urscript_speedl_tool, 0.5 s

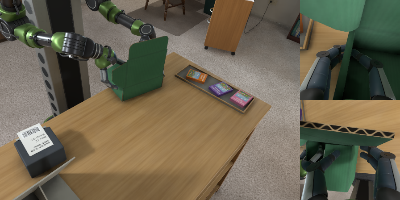R -68 638 783, 52 85 -12, -65 30 -70, 48, tips 0 -33 145, 12 32 146, -12 32 146. L 101 723 911, 51 66 -55, -74 1 -67, 4, tips 0 10 144, 12 -11 146, -12 -12 146. Base. Camera 746, 6 68 73, 100 -9 0

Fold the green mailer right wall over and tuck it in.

speedl(in_tool([-0.039, 0.021, 0.063, -0.46, 0.69, -0.15]), a=5) # right
rq_move(154) # right
set_thumb([0.000, 0.000, 0.000]) # right
set_index([0.000, 0.000, 0.000]) # right
set_middle([0.000, 0.000, 0.000]) # right
speedl(in_tool([0.000, 0.001, -0.001, 0.00, 0.00, 0.00]), a=5) # left
rq_move(255) # left
set_thumb([0.000, 0.000, 0.000]) # left
set_index([0.000, 0.000, 0.000]) # left
set_middle([0.000, 0.000, 0.000]) # left
set_base([0.000, 0.000, 0.000])
